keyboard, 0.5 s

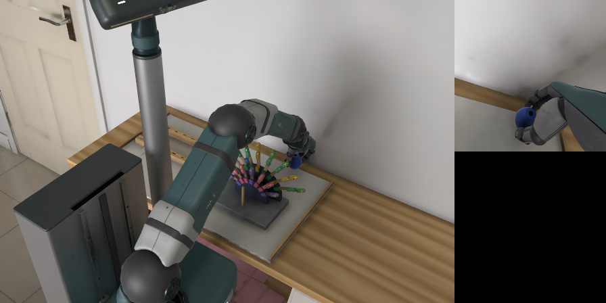R 212 1009 1238, -21 96 16, 80 7 60, 38, tips 15 18 124, 24 71 126, 6 71 125. Base. Camera 1075, 0 62 79, 100 0 0

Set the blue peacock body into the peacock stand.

> d35 r24 s47 e5 x15
